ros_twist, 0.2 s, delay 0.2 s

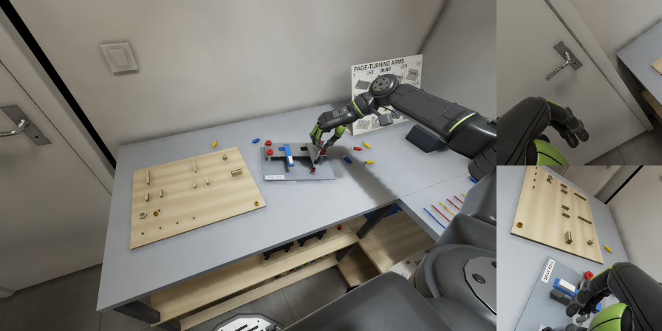R 472 -462 146, 5 3 -100, 50 87 5, 7, tips 15 36 124, 24 57 125, 7 60 125, -10 43 56, -22 42 51. L 426 416 342, 0 -1 -100, -100 -1 0, 33, tips 15 -23 124, 24 -70 125, 6 -71 125, -10 -40 66, -21 -39 60. Base. Head -23 46. Camera 95 -32 576, 64 -27 -72, -39 -92 0

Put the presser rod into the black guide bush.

right_twist: {linear: {x: -0.002, y: 0.000, z: -0.002}, angular: {x: 0.01, y: 0.00, z: 0.01}}
right_gripper: {position: 0.000}
right_thumb: {thumb_x: 0.000, thumb_y: 0.000, thumb_z: 0.000}
right_index: {index_x: 0.000, index_y: 0.000, index_z: 0.000}
right_middle: {middle_x: 0.000, middle_y: 0.000, middle_z: 0.000}
right_ring: {ring_x: 0.000, ring_y: 0.000, ring_z: 0.000}
right_little: {little_x: 0.000, little_y: 0.000, little_z: 0.000}
left_twist: {linear: {x: 0.002, y: 0.001, z: -0.001}, angular: {x: 0.00, y: 0.00, z: 0.00}}
left_gripper: {position: 0.033}
left_thumb: {thumb_x: 0.000, thumb_y: 0.000, thumb_z: 0.000}
left_index: {index_x: 0.000, index_y: 0.000, index_z: 0.000}
left_middle: {middle_x: 0.000, middle_y: 0.000, middle_z: 0.000}
left_ring: {ring_x: 0.000, ring_y: 0.000, ring_z: 0.000}
left_little: {little_x: 0.000, little_y: 0.000, little_z: 0.000}
cmd_vel: {linear: {x: 0.000, y: 0.000}, angular: {z: 0.00}}
head: {pan: 0.00, tilt: 0.00}
